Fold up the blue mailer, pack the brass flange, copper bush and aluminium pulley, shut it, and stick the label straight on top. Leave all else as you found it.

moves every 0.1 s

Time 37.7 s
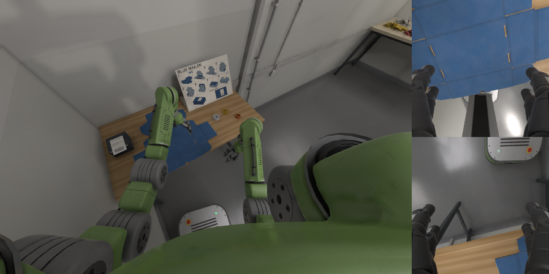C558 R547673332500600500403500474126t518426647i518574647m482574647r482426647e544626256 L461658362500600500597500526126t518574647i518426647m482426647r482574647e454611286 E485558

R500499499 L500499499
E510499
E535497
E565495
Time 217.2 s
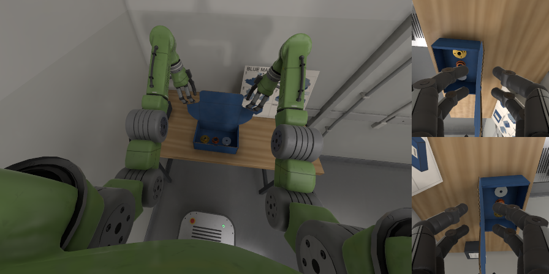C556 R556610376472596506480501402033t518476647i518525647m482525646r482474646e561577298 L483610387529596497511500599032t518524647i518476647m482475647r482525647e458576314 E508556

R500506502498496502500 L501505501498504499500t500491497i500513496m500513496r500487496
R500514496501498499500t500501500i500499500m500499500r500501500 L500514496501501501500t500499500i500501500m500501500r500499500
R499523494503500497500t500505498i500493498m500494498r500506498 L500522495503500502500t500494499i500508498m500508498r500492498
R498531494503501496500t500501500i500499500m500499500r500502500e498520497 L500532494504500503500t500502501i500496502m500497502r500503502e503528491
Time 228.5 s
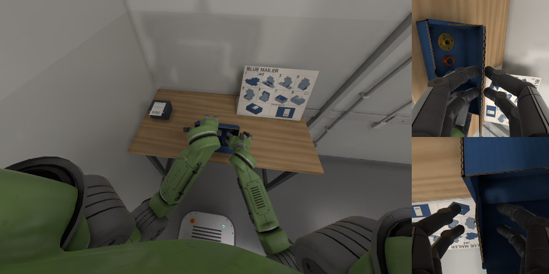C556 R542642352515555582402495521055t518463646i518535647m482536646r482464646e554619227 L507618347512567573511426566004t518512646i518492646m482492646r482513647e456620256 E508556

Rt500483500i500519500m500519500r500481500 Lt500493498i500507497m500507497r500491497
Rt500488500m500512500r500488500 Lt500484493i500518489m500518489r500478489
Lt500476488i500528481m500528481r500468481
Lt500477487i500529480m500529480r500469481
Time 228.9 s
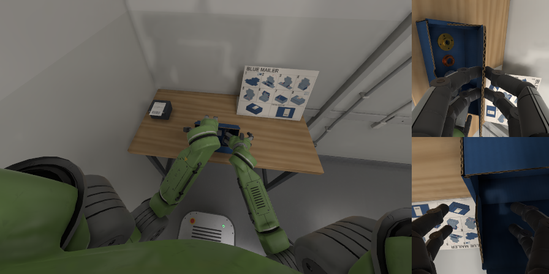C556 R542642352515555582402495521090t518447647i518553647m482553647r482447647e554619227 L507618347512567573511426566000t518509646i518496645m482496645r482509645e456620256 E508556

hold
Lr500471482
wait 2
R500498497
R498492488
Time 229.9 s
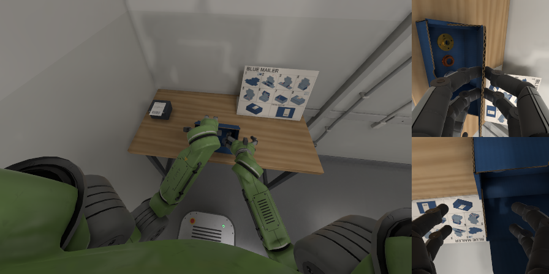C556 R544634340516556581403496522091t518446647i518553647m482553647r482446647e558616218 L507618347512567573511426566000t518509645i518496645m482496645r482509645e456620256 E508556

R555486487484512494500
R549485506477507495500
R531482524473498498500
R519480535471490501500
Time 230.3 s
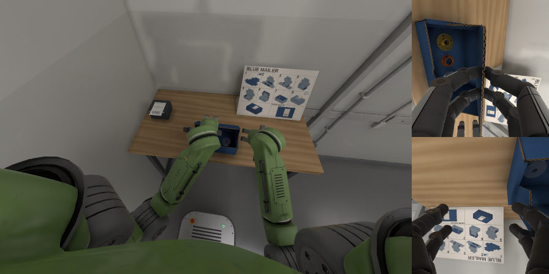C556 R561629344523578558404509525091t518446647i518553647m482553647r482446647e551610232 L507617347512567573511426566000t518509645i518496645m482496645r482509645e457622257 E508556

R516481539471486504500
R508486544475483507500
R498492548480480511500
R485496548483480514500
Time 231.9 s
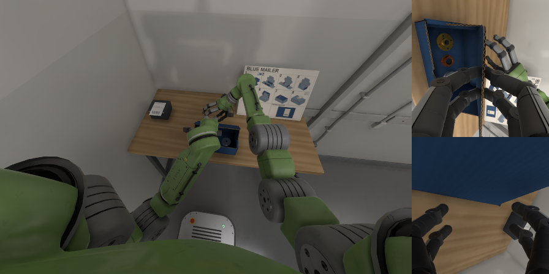C556 R511645386443582502420445475091t518446647i518553647m482553647r482446647e549587309 L507617347512567573511426566000t518509645i518496645m482496645r482509645e456621256 E508556

R498513492
R499506496500502500500
hold
hold
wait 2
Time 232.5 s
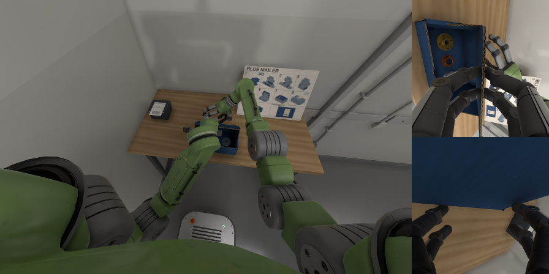C556 R510647385443582503420445477091t518446647i518553647m482553647r482446647e548591306 L507617347512567573511426566000t518509645i518496645m482496645r482509645e456621256 E508556

L499505495509500498500
R500499498500501500500 L498511491517500497500
R500499497500502501500 L497515491521501496500
R500499497500502501500 L498516495522501496500
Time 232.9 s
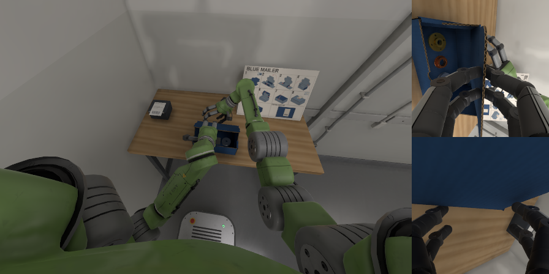C556 R510647385443582504419445478091t518446647i518553647m482553647r482446647e548591305 L506620345515551585508414551000t518509645i518496644m482496645r482509645e447627248 E508556

R500499499500502501500 L499517499522500497500t500477486i500528482
R500500499499502501500 L500519501522500497500
Re501510498 L500521504522500496500e486505490
Rt502504500 L501522506522500496500t500477487m500527482r500469481
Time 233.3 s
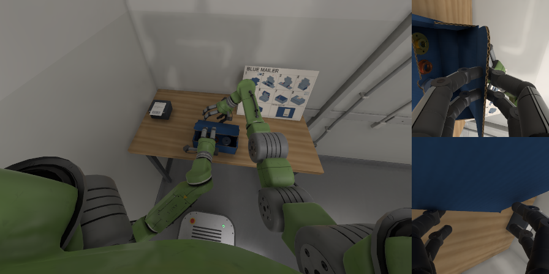C556 R511646386442581506420444479096t517441646i518553647m482553647r482446647e549593305 L506624345516522596503402521000t518510646i518497644m482497644r482509645e436630241 E508556

Rt502506500 L502523509521500497500
Rt503508501 L503523513521500497500
Rt503509501 L504522518521500497500
Rt503509501 L504519520519500497500t500483491i500522486m500522487r500476487
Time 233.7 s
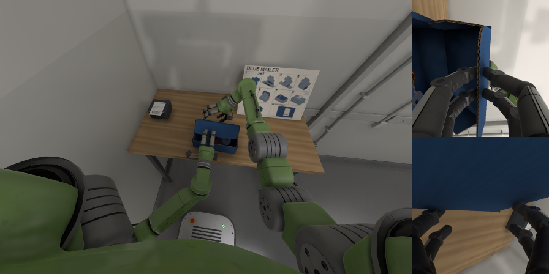C556 R511645386441581506420443479096t517442646i518554646m482553647r482446647e549593305 L506630348517494598499400494000t518509645i518496645m482496644r482509644e435636239 E508556

Rt502509500 L503514513508500499500t500495498i500509496m500509496r500491497
Rt502509500 L501511504497500501500t500502501i500502499m500502499r500500501
Rt502509500 L500508501491500502500t500503501i500502499m500502498r500500501
Ri500496501 L500506501490499502500t500503500i500502497m500502497r500501500
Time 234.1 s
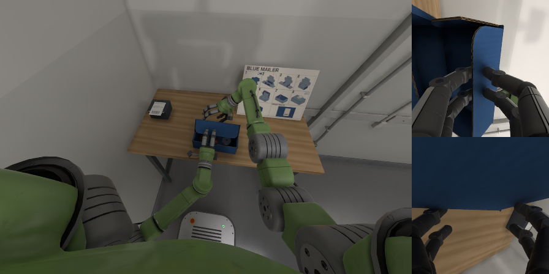C556 R511646385441580505420443479096t518445646i518557646m482553647r482446647e549593304 L507634351517484597497401485002t518510645i518492647m482492647r482511645e437637240 E508556

L500504501489499502500t500503500i500501497m500501497
Rt502508501i500495502 L500504501487499503500t500506500i500496498m500496498r500502500
L500504501486500503500t500514501i500485499m500486499r500509501
Rt501509501i500494502 L500504501485500503500t500521501i500478499m500478500r500516502
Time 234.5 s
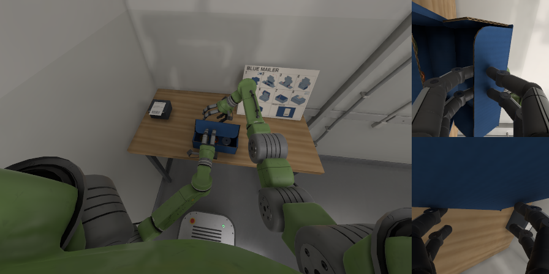C556 R511646385441581505420443479095t519446647i518557647m482553647r482446647e549593305 L507636351518502598500400502017t518518645i518486646m482486645r482520645e437635240 E508556

Rt501508500i500493501 L499502500483499503500t500520501i500478499m500477500r500517501
R499503496500500498500i500492501 L499501497481499503500t500506501i500490501m500489501r500515501e506494504
Rt500506500i500491501 L500501496480500503500t500498500i500499501m500499501r500511501
R498503495500499498500t500505500 L500502495480500504500t500495500
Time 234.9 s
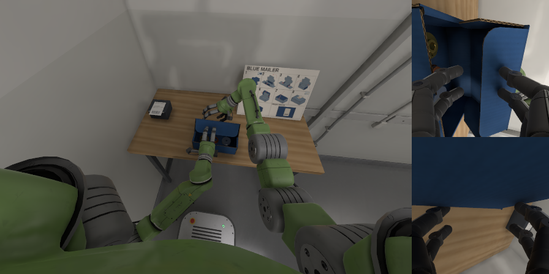C556 R511645385442581506420444479093t519449647i518558647m482553647r482446647e549593304 L507638350517523596504403523051t518534647i518467646m482467646r482535646e438632240 E508556

R498504495500497497500t500504500i500490501 L500504494481500504500t500497500i500501501m500501501r500503501
R498504495500496496500t500504500 L500507493481500503500t500497500i500501500m500501500r500496500
R498505495500496496500t500503500i500490500 L499507492480500503500m500501500
R498504495501496496500i500489500 L499507492481500503500r500495501
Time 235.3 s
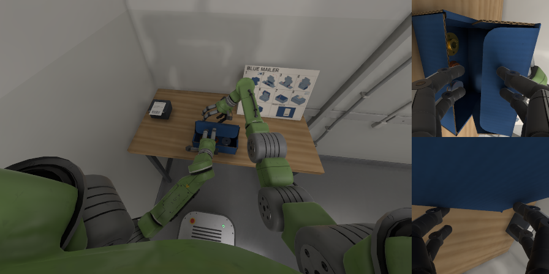C556 R510646385444583504419447475090t518448647i518554647m482553647r482446647e548593305 L506640347515551585508414550045t518531647i518469647m482469647r482538646e442629243 E508556

R498504494501495495500 L499510491485500503500r500495501
R498504494501494494500t501502500 L499514491490500503500r500496501
R498505494502494494500i500494501 L499515491492500502500r500496500
R498505494502495494500t501501500 L499514492493500501500r500497500
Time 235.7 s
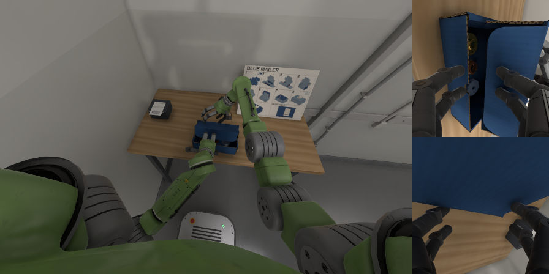C556 R509647383450586502418453468087t519448647i518552646m482553647r482446647e546592305 L506646343513564576511423563044t518530646i518470647m482470647r482531646e444628244 E508556

R498505494502495493500i500495501 L499515493
R498505494502495493500t500500501i500496501 L499516493497500501500
R498505494503496493500 L499516493
R499505494503497493500i500497500 L499515494
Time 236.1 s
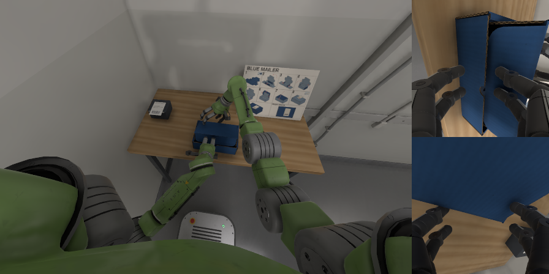C556 R509648382457590502416461462087t519448647i518551647m482553647r482446647e544593304 L505652340513567573512426566043t518529646i518470647m482470647r482529646e443628243 E508556

R499505495t500499500i500498500 L500510497499500500500t501502501r500501500
R500504496i500499500 L500503499t501503501
R501503497500499499500i500500501
R501503497i500501500
R500504497t500500499i500502500 Lt500504501
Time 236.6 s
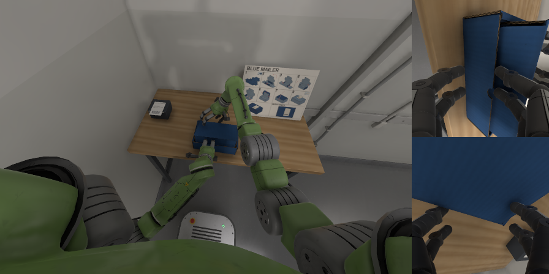C556 R509648382461592503415465460088t518447647i518551647m482553647r482446647e543593303 L505655339513568572512427567043t519528647i518470647m482470647r482529646e442628243 E508556

R498505497501499496500
R495506497503498493500i500502500 L500499499t500499500i500503500m500503500r500498500
R494507497504497491500i500502501 L496495494502500499500t500495500i500505500m500505500r500496500
R495508497505498491500i500503501 L491491488505500499500m500505500r500496500
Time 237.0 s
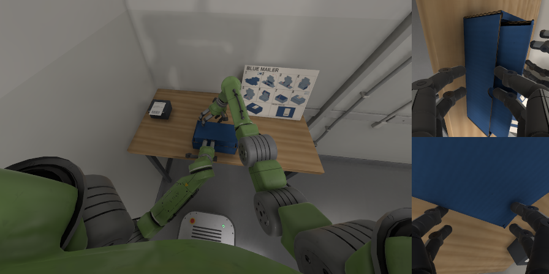C556 R507649382467594505414472457089t518446646i518552646m482553647r482446647e540594303 L504654338513567573511426566038t519526647i518472646m482472647r482527646e440628242 E508556

R496507496505499490500i500503501 L485490483508500499500i500505500m500505500r500496500
R497506496505499491500 L480490481511500498500t500495499i500507498m500508498r500493499
R497505497504500492500i500502500 L474490479512500498500t500486495i500519493m500520493r500481494
R498505497503500494500 L472490480512500498500t500499500i500501500m500502500r500499500
